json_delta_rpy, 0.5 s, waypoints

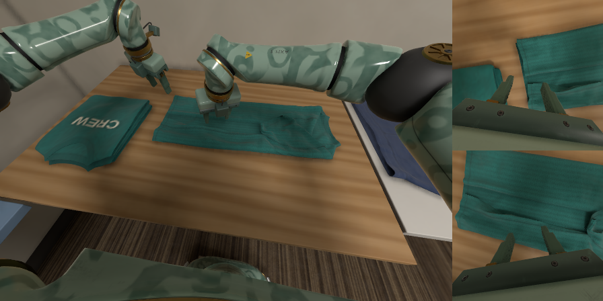R 560 98 103, 28 14 -95, 43 -90 0, 55. L 652 315 136, 24 0 -97, -38 -92 -10, 57. Base. Head 9 54. Camera 190 11 447, 58 9 -81, 15 -99 0

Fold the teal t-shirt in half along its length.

{"right": {"position": {"x": -39.4, "y": 49.7, "z": 1.7}, "rotation": {"roll": -0.2, "pitch": 0.7, "yaw": -3.9}}, "left": {"position": {"x": 2.5, "y": -30.2, "z": -11.9}, "rotation": {"roll": -3.3, "pitch": -1.5, "yaw": 19.1}}}
